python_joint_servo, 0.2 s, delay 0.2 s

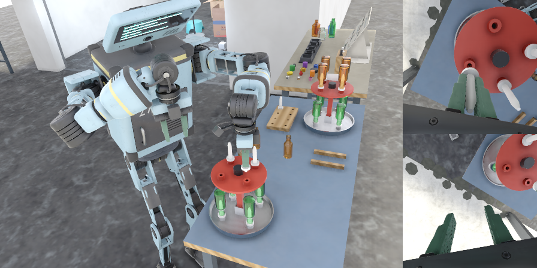R joints 111 26 -70 90 100 -114 83, 455 -126 453, 1 0 -100, 26 97 0, 46. L joints 108 12 -92 67 -83 92 -77, 547 60 308, -1 -1 -100, -75 66 0, 12. Torso joints 504. Base. Camera 1230 -495 995, -72 43 -54, 56 82 -11
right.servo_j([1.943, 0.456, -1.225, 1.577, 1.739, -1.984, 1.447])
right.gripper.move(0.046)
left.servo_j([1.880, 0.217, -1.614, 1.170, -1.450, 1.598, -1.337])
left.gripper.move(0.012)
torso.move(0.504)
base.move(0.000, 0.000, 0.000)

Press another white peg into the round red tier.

left.servo_j([1.862, 0.223, -1.621, 1.178, -1.463, 1.579, -1.335])
left.gripper.move(0.000)
